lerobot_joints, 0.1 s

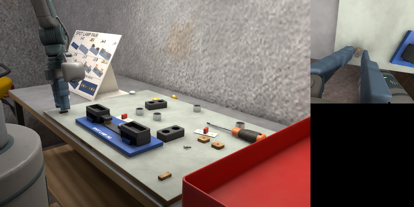R joints -41 29 121 -11 36 -127, 372 258 40, -1 -16 -99, -6 -99 16, 24. Torso joints 133. Base. Camera -63 -675 362, 65 70 -30, 73 -68 0
{"j1.pos": -40.8, "j2.pos": 29.4, "j3.pos": 121.2, "j4.pos": -10.8, "j5.pos": 36.1, "j6.pos": -126.7, "grip.pos": 27, "t1.pos": 132.9, "forward.pos": 0.0, "left.pos": 0.0, "turn_left.pos": 0.0}

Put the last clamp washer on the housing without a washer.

{"j1.pos": -40.8, "j2.pos": 29.9, "j3.pos": 121.4, "j4.pos": -11.0, "j5.pos": 35.4, "j6.pos": -126.4, "grip.pos": 27, "t1.pos": 132.9, "forward.pos": 0.1, "left.pos": 0.2, "turn_left.pos": 0.0}
